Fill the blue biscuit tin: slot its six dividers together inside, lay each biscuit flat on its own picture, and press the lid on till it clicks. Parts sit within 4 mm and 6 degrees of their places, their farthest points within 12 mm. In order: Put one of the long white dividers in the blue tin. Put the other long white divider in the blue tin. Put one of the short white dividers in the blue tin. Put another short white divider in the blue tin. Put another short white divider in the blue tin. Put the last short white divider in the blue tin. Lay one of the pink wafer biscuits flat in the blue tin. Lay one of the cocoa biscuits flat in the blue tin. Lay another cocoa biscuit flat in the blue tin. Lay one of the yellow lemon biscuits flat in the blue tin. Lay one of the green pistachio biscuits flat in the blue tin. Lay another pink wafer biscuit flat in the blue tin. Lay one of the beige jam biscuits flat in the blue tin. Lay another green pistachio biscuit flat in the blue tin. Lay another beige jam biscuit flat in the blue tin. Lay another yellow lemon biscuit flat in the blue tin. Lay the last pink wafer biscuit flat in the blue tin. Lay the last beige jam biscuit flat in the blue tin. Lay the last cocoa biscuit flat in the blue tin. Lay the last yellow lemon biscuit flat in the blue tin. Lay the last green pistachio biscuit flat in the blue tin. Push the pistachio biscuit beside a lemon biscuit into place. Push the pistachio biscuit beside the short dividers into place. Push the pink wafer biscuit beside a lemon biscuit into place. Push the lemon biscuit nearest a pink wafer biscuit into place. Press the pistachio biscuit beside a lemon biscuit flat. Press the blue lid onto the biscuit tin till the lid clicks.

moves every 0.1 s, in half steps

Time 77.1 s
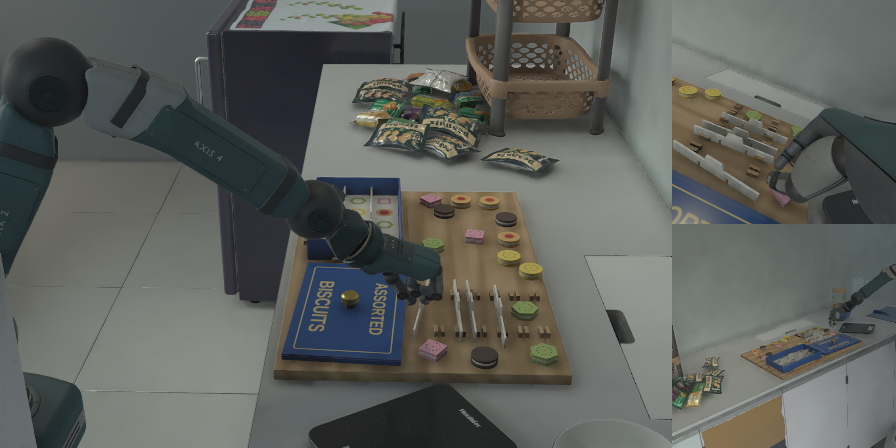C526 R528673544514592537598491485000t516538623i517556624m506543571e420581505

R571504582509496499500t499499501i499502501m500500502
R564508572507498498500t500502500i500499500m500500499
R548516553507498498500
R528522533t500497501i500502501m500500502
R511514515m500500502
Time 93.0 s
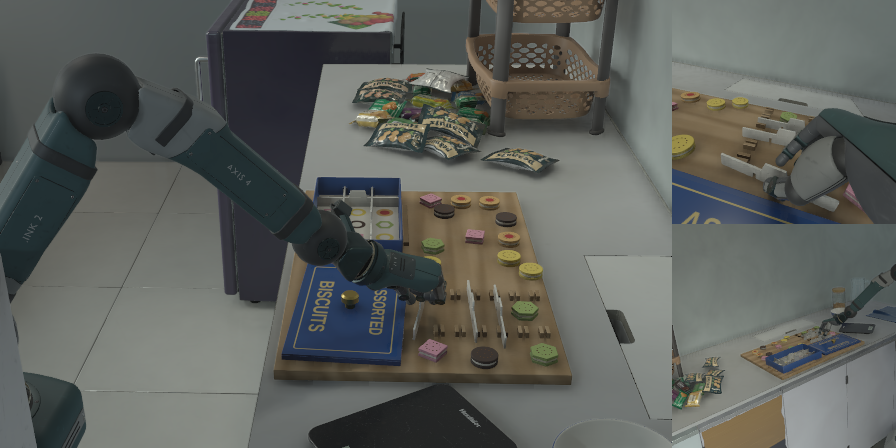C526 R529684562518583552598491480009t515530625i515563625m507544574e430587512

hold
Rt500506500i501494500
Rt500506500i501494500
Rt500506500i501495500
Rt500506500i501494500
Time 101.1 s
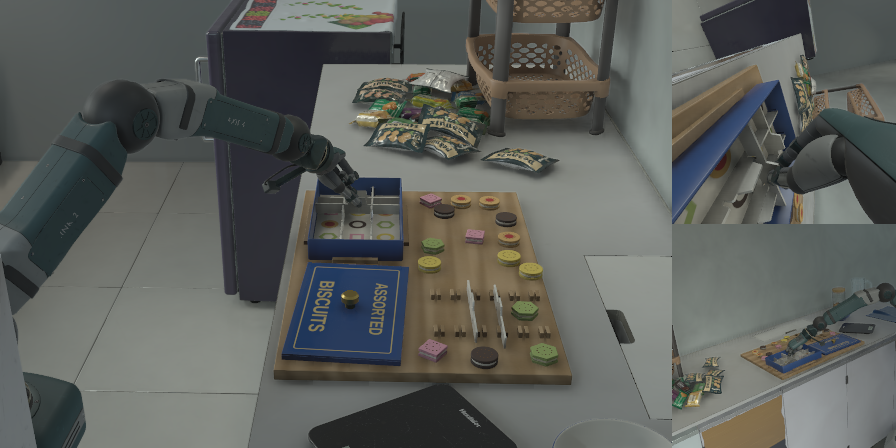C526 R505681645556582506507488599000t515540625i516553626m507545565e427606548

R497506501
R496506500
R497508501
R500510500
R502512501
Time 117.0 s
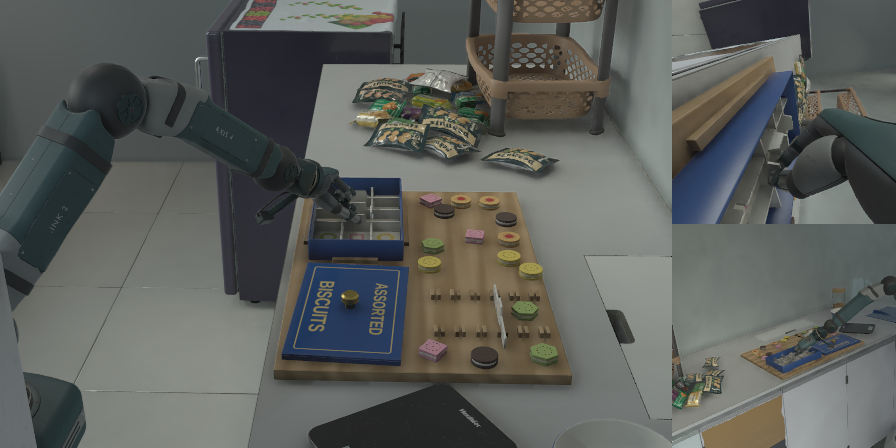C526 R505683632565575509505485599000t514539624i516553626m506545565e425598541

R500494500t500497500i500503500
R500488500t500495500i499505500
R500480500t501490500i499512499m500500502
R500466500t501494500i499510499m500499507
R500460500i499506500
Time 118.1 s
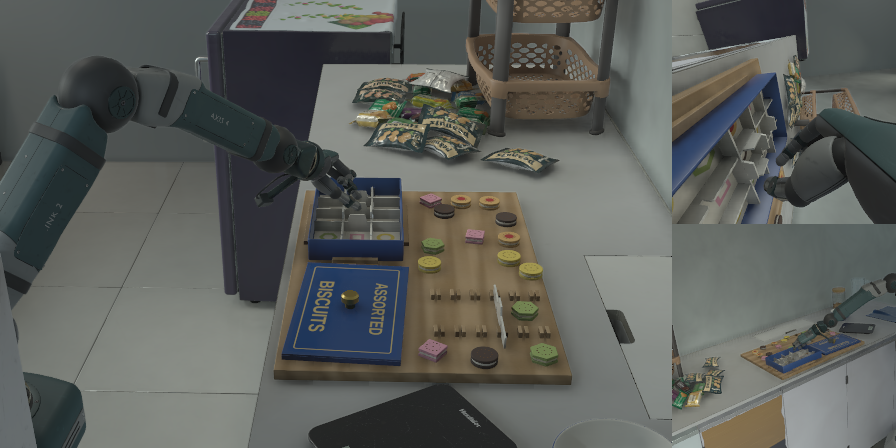C526 R505675632565575509505484599008t515530624i515563625m506544573e423595539

R518486477505512510500
R531486460509520514500
R537490450512524520500
R544496444515528523500
R545498440515530521500
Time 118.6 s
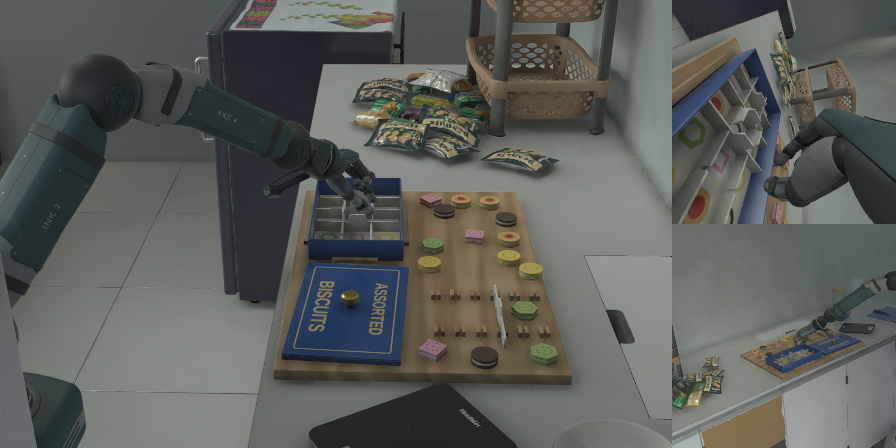C526 R511673624557582505521479595008t515530624i515563625m506544574e424594534

R546498438515530521500
R545498440515530521500
R546498443515530521500
R547498441516530519500
R546498438516530519500
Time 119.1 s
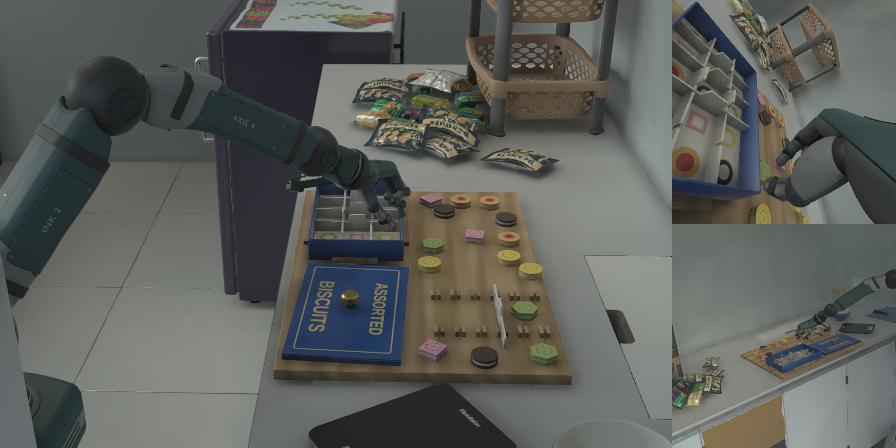C526 R523673607540592505553473580008t515530624i515563625m506544574e428593529

R544498438516530519500
R545500440517530517500
R545500440517530517500
R545500440517530517500
R543498440517530517500
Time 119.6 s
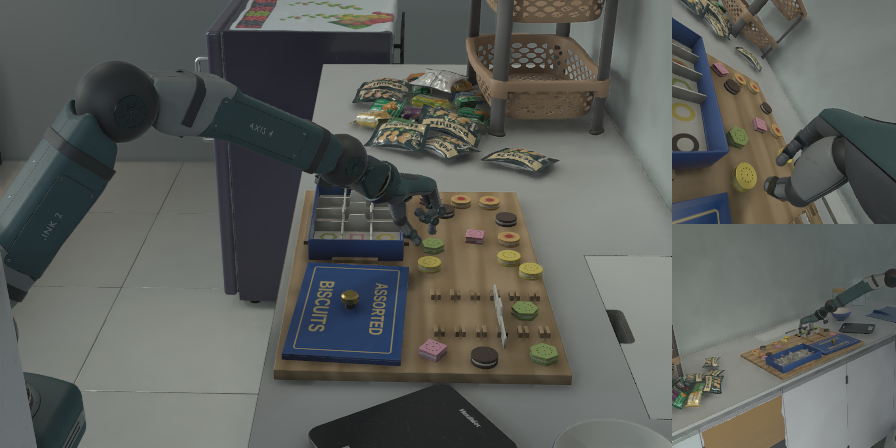C526 R532673594527596509575473561008t515530624i515563625m506544574e432593524

R544498438518530515500
R544500438518532515500
R544500438518532514500
R543500440518530514500
R541500439518530514500
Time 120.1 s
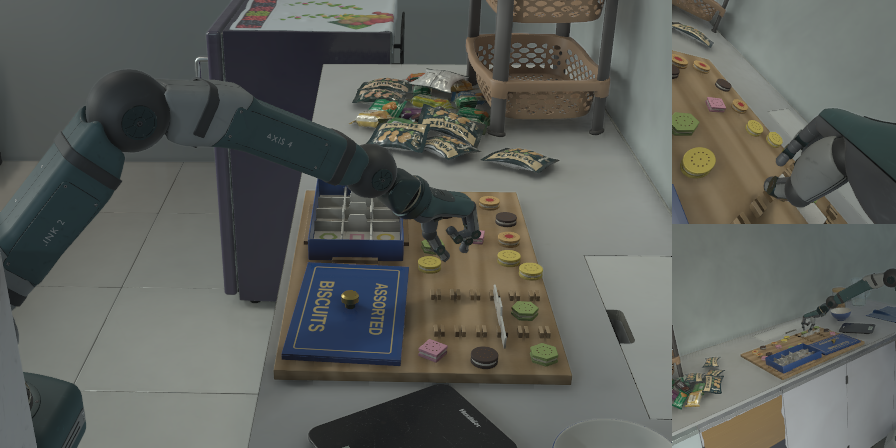C526 R544673578517597520593478530008t515530624i515563625m506544574e437594519

R542500437518532514500
R542502437518532514500
R544502438518532514500
R541504439517530511500
R537508444518528509500
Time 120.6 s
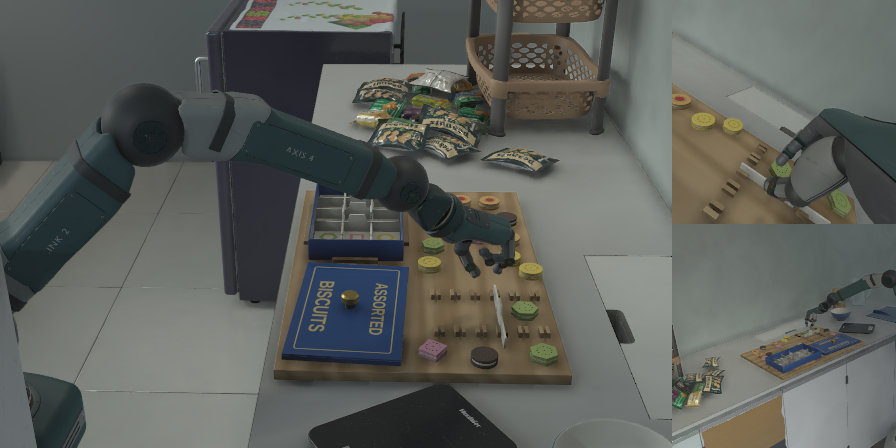C526 R554673564512594531599486502008t515530624i515563625m506544574e442597515

R528514457512522507500
R519520473509514506500
R510516487
hold
hold
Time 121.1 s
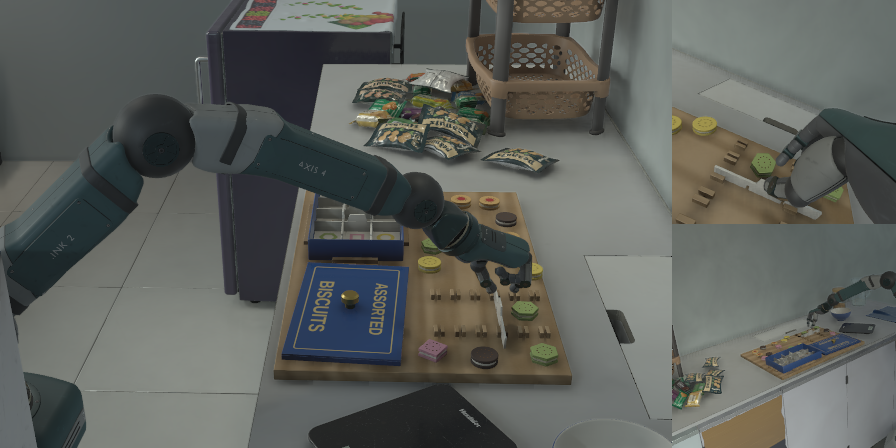C526 R559676557513592537599492487008t515530624i515563625m506544574e445600513

hold
R498518499
R496534499503502499500
R498540499
R500530500
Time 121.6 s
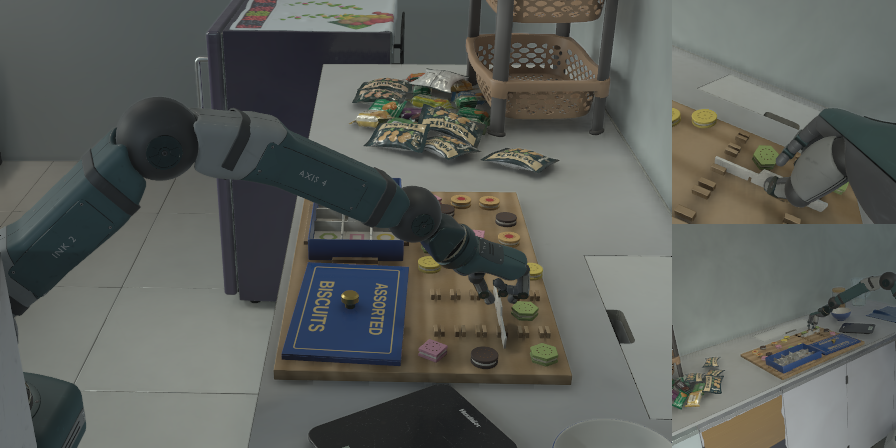C526 R558682557513592538599491487008t515530624i515563625m506544574e446601513

R498518499
hold
hold
Rt500504500i500496500
hold
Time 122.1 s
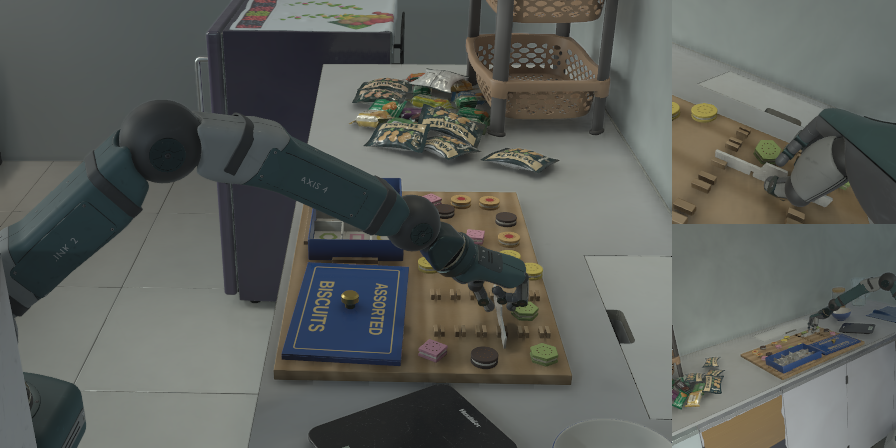C526 R558684556513592538599491487006t515532624i515562625m506544574e447601513

Ri500496500
Rt500503500i500496500
Rt500503500i500496500
Rt500503500i501496500
Rt500503500i501495500
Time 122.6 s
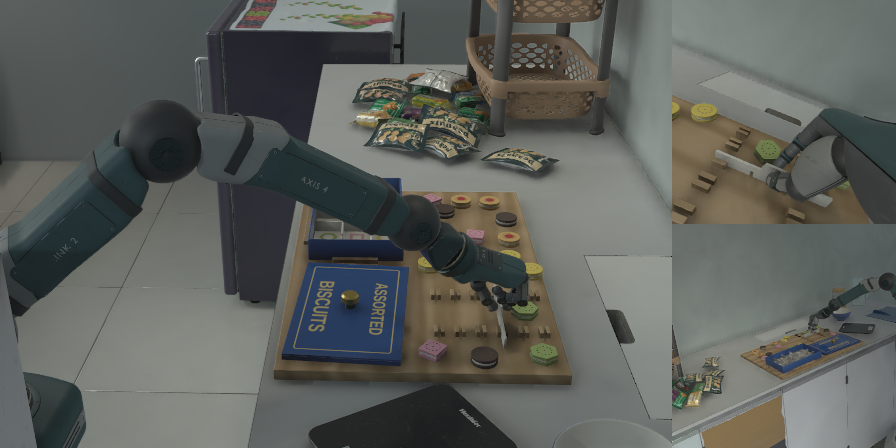C526 R558684556513592538599491487000t515536624i516556625m506544574e447601513

Rt500503500i501496500
Rt500503500i500495500
Rt500501500i500498500
Rt500503499i500496498
Rt500505498i501493497m500500497
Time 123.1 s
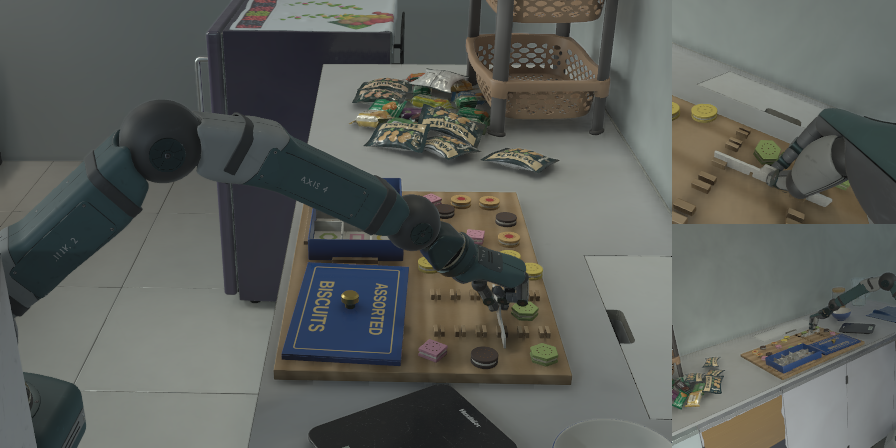C526 R558684556513592538599491487000t515537625i517551625m506544574e447601513

Rt501507498i501496498
Rt501511497i501494498m500500497
R500496500t501510498m500500497
R500480500m500500497
R500458500
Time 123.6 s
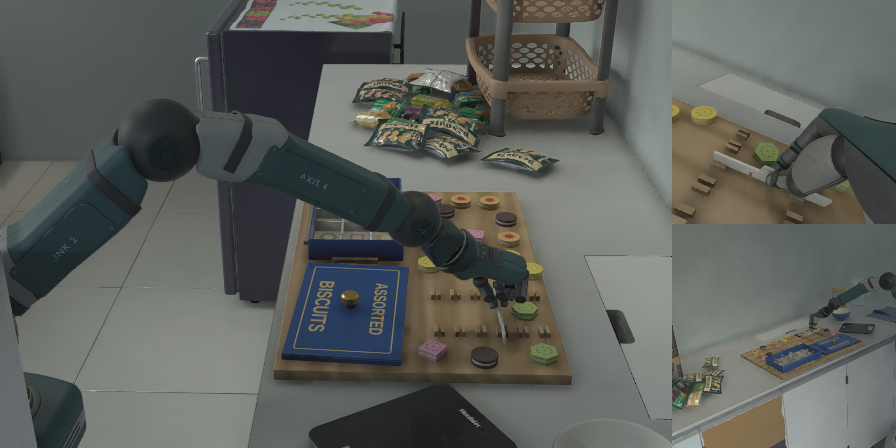C526 R558682556513592538599491487000t515537625i517550625m506544569e446601513

R497432503498498499500t501510497m500500497
R491416507496494499500
R475424525491486496500
R457448539484476492500m500500498
R449472549480470490500
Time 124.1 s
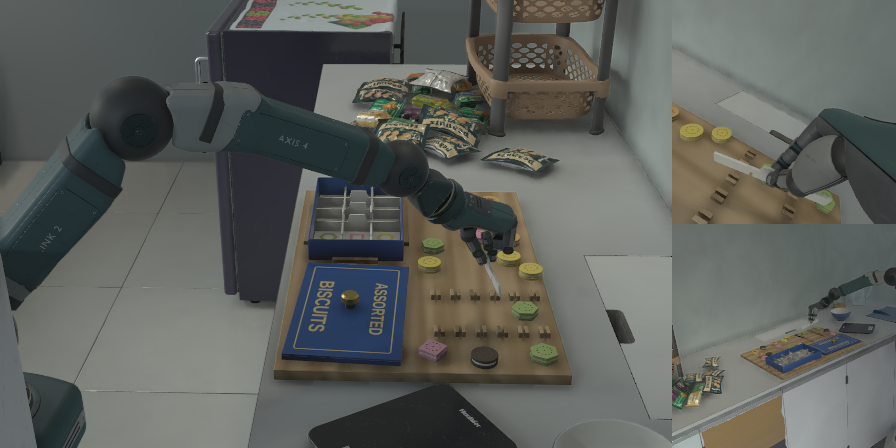C526 R552665562513594532599486500000t515537625i517550625m506544566e439594513

R445486552480468490500
R445492552480468490500
R445494552481470488500
R445494552483470489500
R445494552483470489500
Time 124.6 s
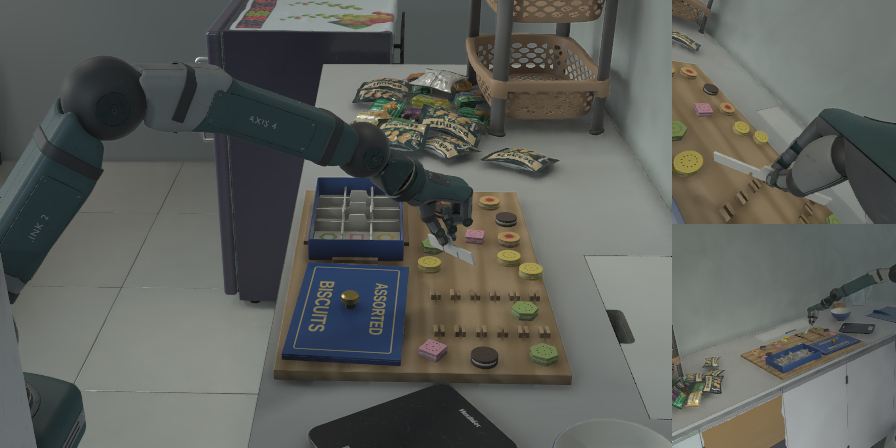C526 R540663573515597520594479527000t515538625i517550625m506544565e431589515

R443496551481468488500
R443494551482468486500
R446494550482468486500
R446494550484470487500
R444496549484470485500
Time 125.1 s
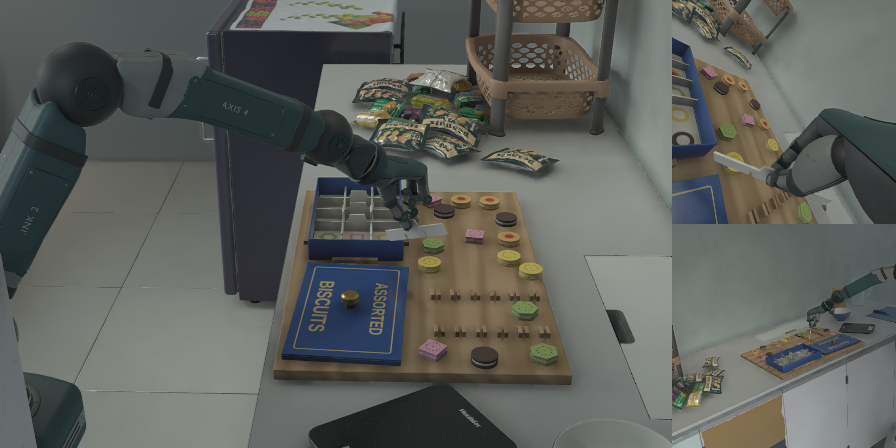C526 R525662586524597509578475558000t515538625i517550625m506544565e423585517

R444494549484470485500
R444496549484470485500
R446496550484470485500t501510497i501495499
R444496549484468485500
R444494549485470483500
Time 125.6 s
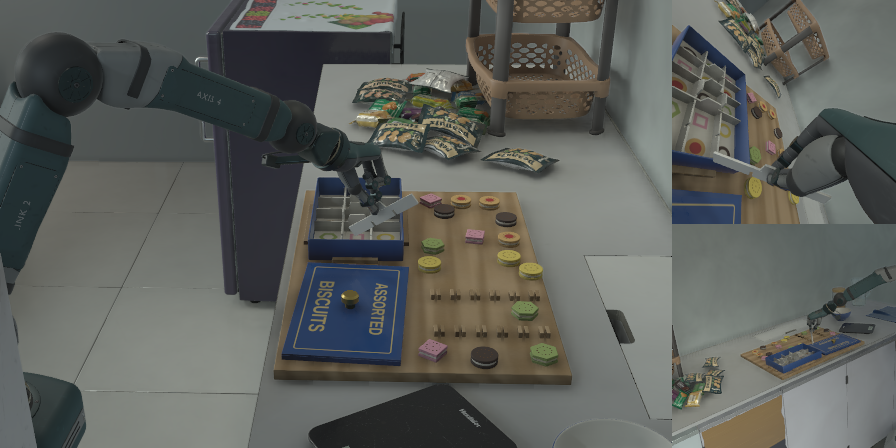C526 R512660597536593503555476580000t515539625i517553626m506544565e417583519

R443496546485470483500
R443496546485470483500
R445496547485470483500
R445496547486470482500
R445496547486470482500
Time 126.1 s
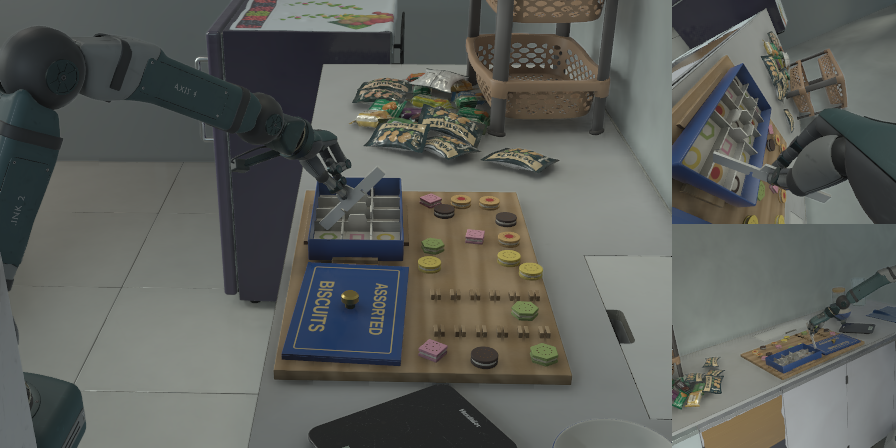C526 R498659609550586503528481594000t515540625i517553626m506544565e412581521

R443496546488470482500
R446496545488472482500
R450498540490474483500
R459498533491478486500
R472498523495486490500
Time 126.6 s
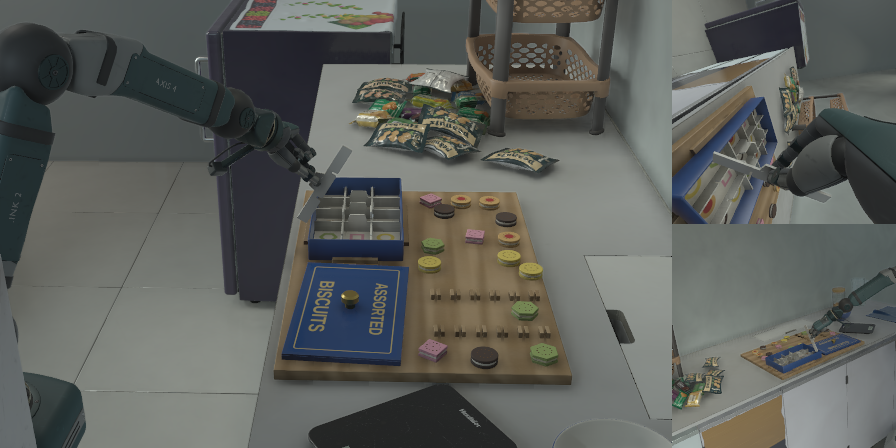C526 R488658618561579507505488599000t515540625i517553626m506544565e408581523

R484498513498492495500
hold
hold
hold
R504510500502504505500
